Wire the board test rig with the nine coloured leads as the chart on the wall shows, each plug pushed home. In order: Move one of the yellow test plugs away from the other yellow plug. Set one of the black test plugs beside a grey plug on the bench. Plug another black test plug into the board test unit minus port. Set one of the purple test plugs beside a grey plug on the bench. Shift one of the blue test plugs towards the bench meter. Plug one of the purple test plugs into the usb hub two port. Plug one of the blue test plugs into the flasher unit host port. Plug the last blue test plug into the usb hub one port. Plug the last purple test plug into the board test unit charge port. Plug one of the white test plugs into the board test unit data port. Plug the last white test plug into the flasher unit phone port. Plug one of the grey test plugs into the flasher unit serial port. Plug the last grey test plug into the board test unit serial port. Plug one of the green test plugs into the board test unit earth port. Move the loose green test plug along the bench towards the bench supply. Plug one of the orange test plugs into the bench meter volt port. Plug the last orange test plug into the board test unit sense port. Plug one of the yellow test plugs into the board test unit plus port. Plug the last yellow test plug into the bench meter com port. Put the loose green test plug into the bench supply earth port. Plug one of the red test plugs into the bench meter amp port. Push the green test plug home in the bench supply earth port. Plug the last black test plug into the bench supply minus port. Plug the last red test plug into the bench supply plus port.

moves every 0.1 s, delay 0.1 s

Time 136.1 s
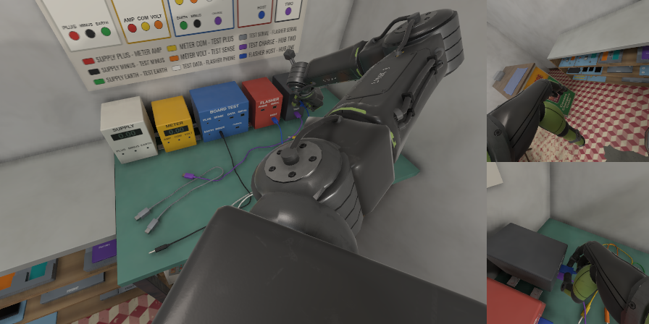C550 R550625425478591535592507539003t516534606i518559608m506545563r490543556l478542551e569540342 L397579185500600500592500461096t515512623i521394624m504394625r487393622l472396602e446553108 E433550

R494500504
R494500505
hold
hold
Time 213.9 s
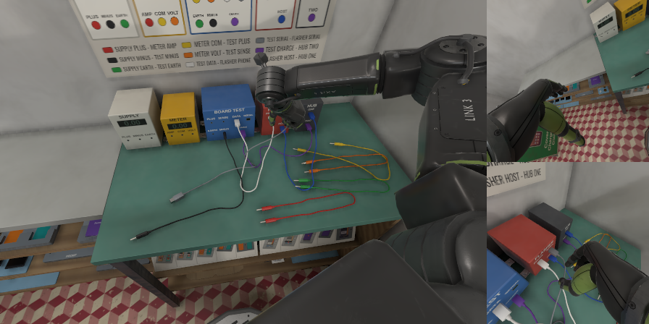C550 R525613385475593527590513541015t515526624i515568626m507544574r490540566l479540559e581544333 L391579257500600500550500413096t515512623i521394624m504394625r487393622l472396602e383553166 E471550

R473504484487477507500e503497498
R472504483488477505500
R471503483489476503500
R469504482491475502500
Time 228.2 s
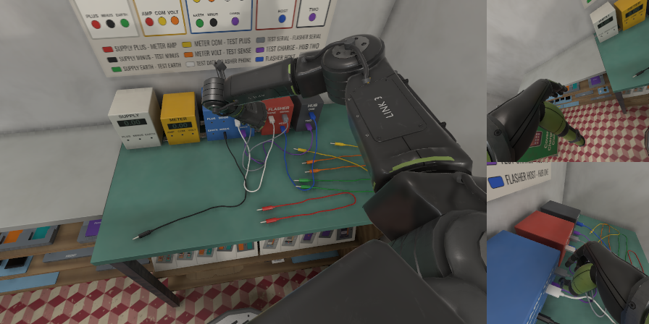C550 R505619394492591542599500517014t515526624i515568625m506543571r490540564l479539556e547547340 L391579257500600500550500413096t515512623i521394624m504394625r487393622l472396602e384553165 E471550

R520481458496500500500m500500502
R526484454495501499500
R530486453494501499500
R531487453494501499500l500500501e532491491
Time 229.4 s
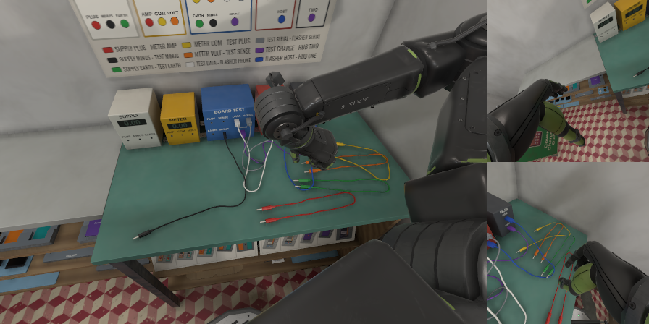C550 R537602339496597522599500515014t515526624i515567625m507543574r490540566l478539560e585536329 L391579257500600500550500413096t515512623i521394624m504394625r487393622l472396602e383553166 E471549

hold
hold
R501499499
B501499500
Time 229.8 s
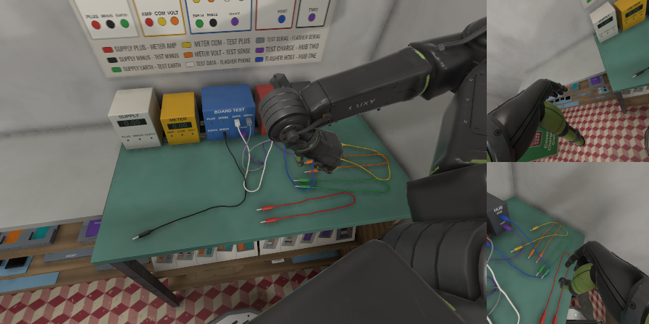C550 R539601337497598521599500515014t515526624i515567625m507543574r490540566l478539560e586536328 L391579257500600500550500413096t515512623i521394624m504394625r487393622l472396602e383553166 E471549

B509496502
B521490504
B531485506
B532484506
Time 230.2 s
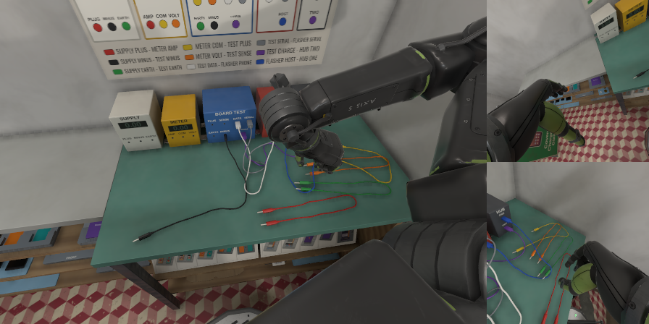C550 R539601337497598522599500515014t515526624i515567625m507543574r490540566l478539560e586537331 L391579258500600501550501413096t515512623i521394624m504394625r487393622l472396602e383553168 E471550

B525488504
hold
hold
hold
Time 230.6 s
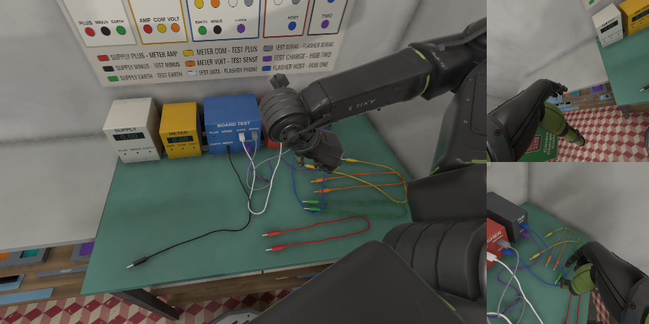C551 R539602335497598520599500515014t515526624i515567625m507543574r490540566l478539560e587536324 L391579256500600499549499413096t515512623i521394624m504394625r487393622l472396602e384553161 E471549

hold
hold
R499503508
hold
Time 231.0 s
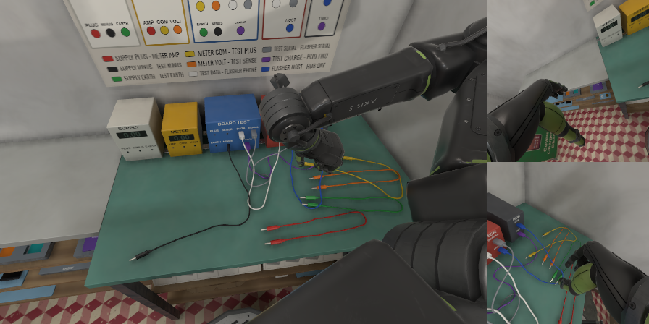C550 R539601337497598521599500515014t515526624i515567625m507543574r490540566l478539560e586536330 L391579258500600501550501413096t515512623i521394624m504394625r487393622l472396602e383553167 E471550

hold
hold
hold
Rt500499500i500502500
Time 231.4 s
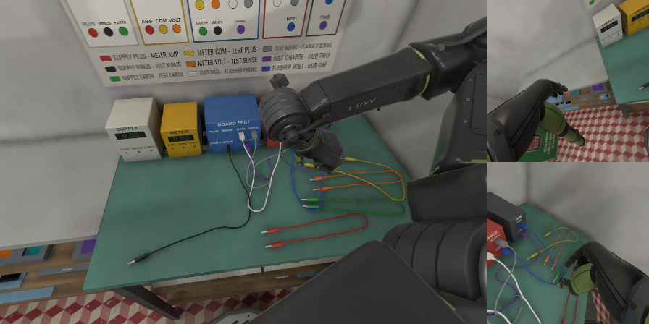C550 R539601336497598521599500515014t515526624i515567625m507543574r490540566l478539560e586536328 L391579257500600500550500413096t515512623i521394624m504394625r487393622l472396602e383553165 E471549

Rt500490502i499512502
Rt500476501i499526501
Rt500468500i500532499
Rt500471497i501526497
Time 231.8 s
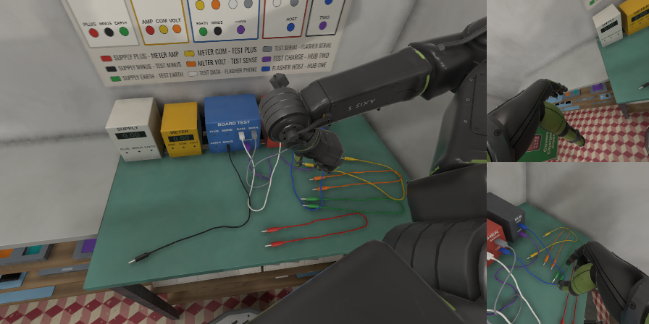C550 R539601337497598521599500515029t515517626i514580627m507544574r490540566l478539560e586536328 L391579257500600500550500413096t515512623i521394624m504394625r487393622l472396602e383553166 E471550

hold
hold
hold
Ri500501500
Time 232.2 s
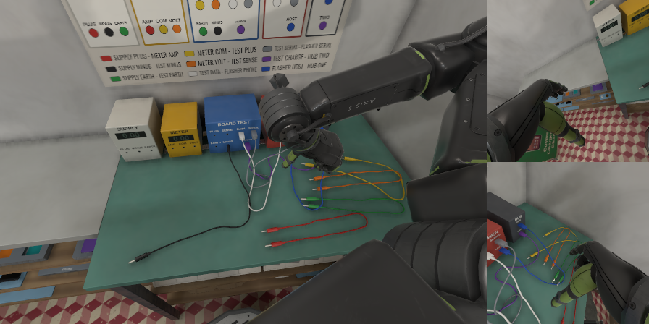C550 R539601337497598521599500515071t515488623i515605624m507544574r490540566l478539560e586536328 L391579257500600500550500413096t515512623i521394624m504394625r487393622l472396602e383553166 E471550

hold
R501507500t500511501i500483500
R501520500i500488502
R500534500t500513500i500488500
R500546500t500510496i500489489
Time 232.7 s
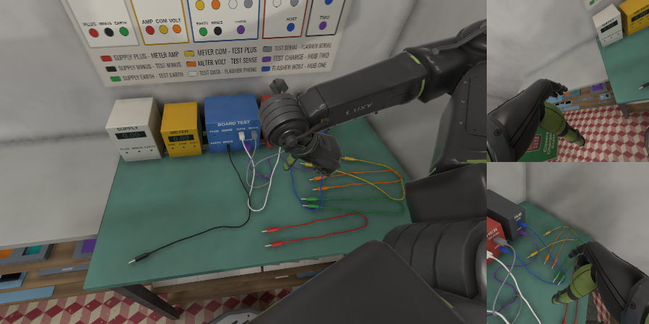C550 R539606337497598521599500515056t515497624i515593625m507544574r490540566l478539560e586538329 L391579257500600500550500413096t515512623i521394624m504394625r487393622l472396602e383553166 E471549

R500551500t500511489i500487484
R501550500t501512483i501489484e483518510
R501541500t501510486i501491492e486514508
R501526500t501512491i501490497e490513504
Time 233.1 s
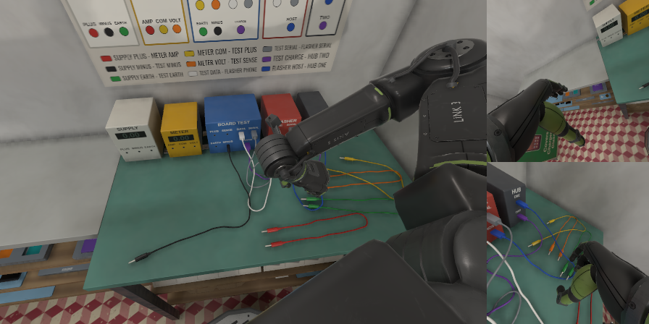C550 R539628337497598521599500515035t516511615i516579610m507544574r490540566l478539560e579547333 L391579257500600500550500413096t515512623i521394624m504394625r487393622l472396602e383553165 E471550

R501513499t501511497i502489499
Rt501512499i501495499
R501500499i501495500
Rt499499499i500496498m500500499l501500499
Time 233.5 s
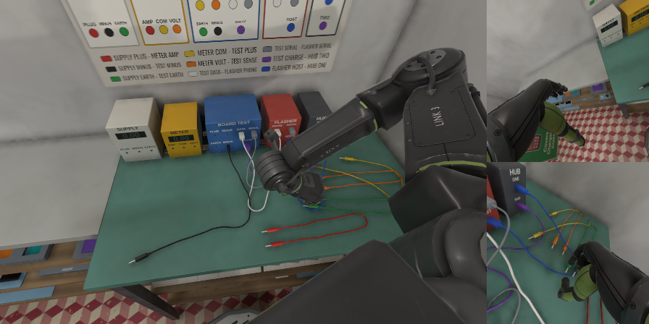C550 R539636337497598521599500515016t517525606i518567607m507544574r490540566l478539560e577550335 L391579257500600500550500413096t515512623i521394624m504394625r487393622l472396602e383553165 E471549

Rt500496500i500498500m499500500l501500500
Rt500499500
Ri500500501m500500501
Rt501504500
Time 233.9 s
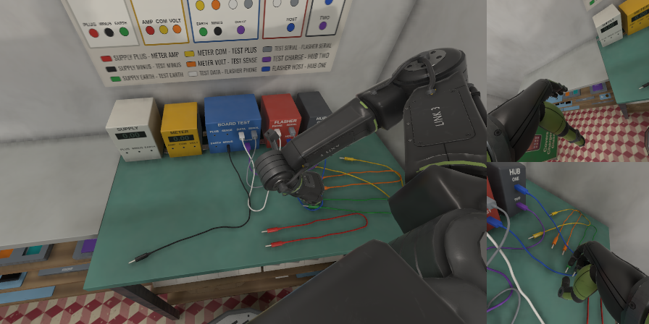C550 R539636337497598521599500515014t517525606i518565607m506543574r490540566l479539559e577551335 L391579257500600500550500413096t515512623i521394624m504394625r487393622l472396602e383553166 E471549

R501500500t501504499i501495499m500500499l500500499
R501506504500498500500t501502500i500500501m500501500l500499500
R500513508500495500500t500505498i500495498m500500499r500500499l500500499
R500515509500494500500t499500501i499502501m500500501r500500501l500500501e500511499
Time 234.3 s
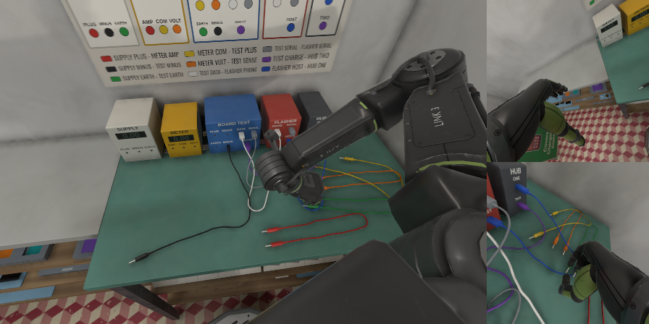C550 R539637338496598521599500516008t518529606i518562607m506544574r490540566l479539559e577551335 L391579257500600500550500413096t515512623i521394624m504394625r487393622l472396602e383553166 E471549

R501514507500495500500t500499501e503514498
R501512503t500498501e502511499
R501509501500499500500e499507500
R500506500e499503501
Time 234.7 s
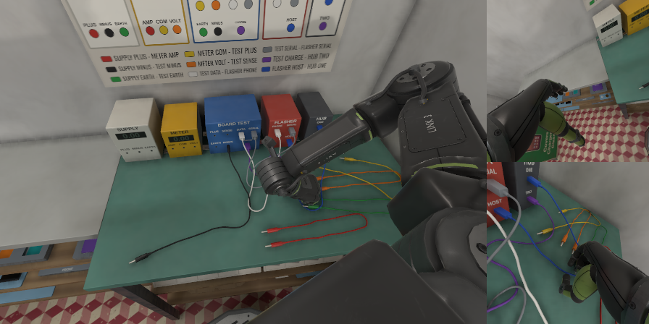C550 R538644341495598520597500523009t518530606i518564608m506544574r490540566l479539560e577556334 L391579257500600500550500413096t515512623i521394624m504394625r487393622l472396602e383553165 E471549

R500504500e499501501
R501503499e498500501
Re500501500
R501500499
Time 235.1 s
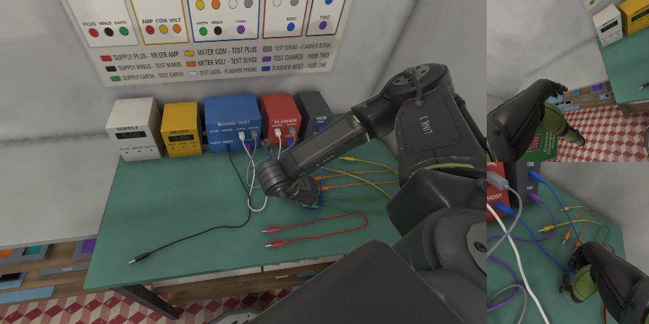C550 R538646341495598520597500523009t518530606i518564608m506544575r490540566l479539560e576557335 L391579257500600500550500413096t515512623i521394624m504394625r487393622l472396602e383553166 E471550

Ri500501500
hold
R501502499
R501503499
Rt499499501
hold
Rt499499502
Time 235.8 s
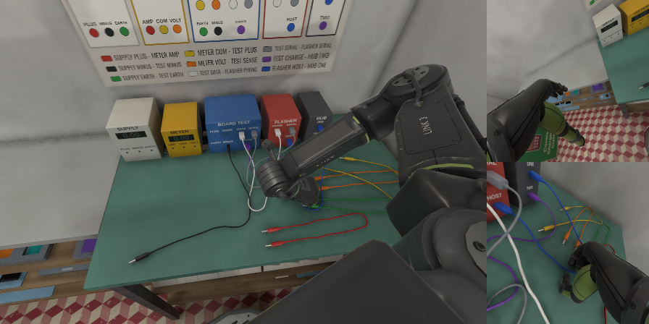C550 R538646341495598520597500523009t518530605i518565607m506544575r490540566l479539560e576557335 L391579257500600500550500413096t515512623i521394624m504394625r487393622l472396602e383553166 E471549

hold
Rt499504502i500496501
Rt499504501
Ri500495500
Ri501495500
Rt500502500i501495500
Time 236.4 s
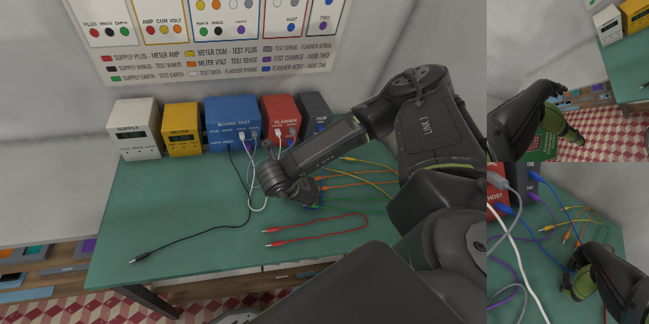C550 R538646341495598520597500523005t518532606i518561608m506543574r490540566l479539560e576557335 L391579257500600500550500413096t515512623i521394624m504394625r487393622l472396602e384553166 E471550

Rt500502500i501495500
Rt500497500i500495500
hold
Ri500496501
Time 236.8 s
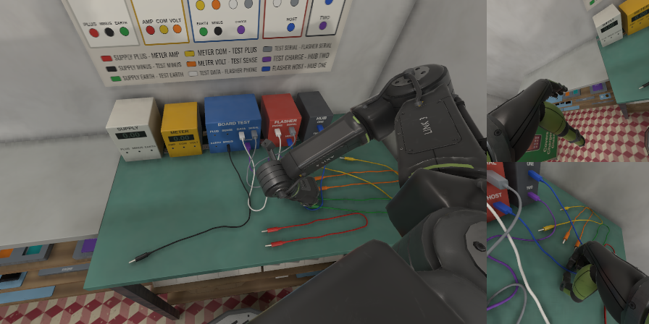C550 R538646341495598520597500523001t518534606i519556607m506543574r490540566l479539560e576557335 L391579257500600500550500413096t515512623i521394624m504394625r487393622l472396602e383553166 E471550

Rt500501500i500499500r500500499l500500499
Rt500507498i501496497m500500497r500500498l500500498
Rt501512496i502492495r500500497l500500497
Rt501512496i502491495m500500497r500500497l501500497
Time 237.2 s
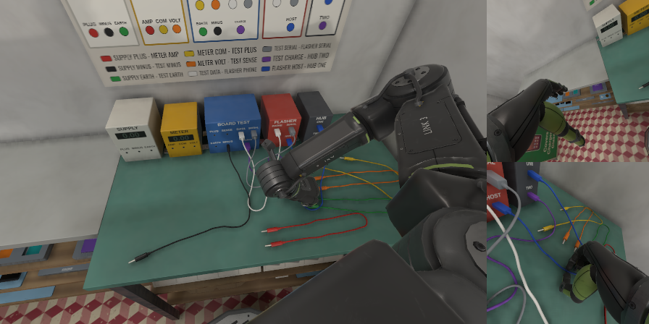C550 R538646341495598520597500523000t518533605i519553606m506543574r490540566l479539559e576557335 L391579257500600500550500413096t515512623i521394624m504394625r487393622l472396602e383553166 E471549

R501498500t501510496i501492496m500500497r500500497
R501494500i500491496m500500497r500500497l501501498
R501488500t501510495i502490495m500500497r500500497l500500498
R501484500t500507497i501493497m500500497r500500497l500500498
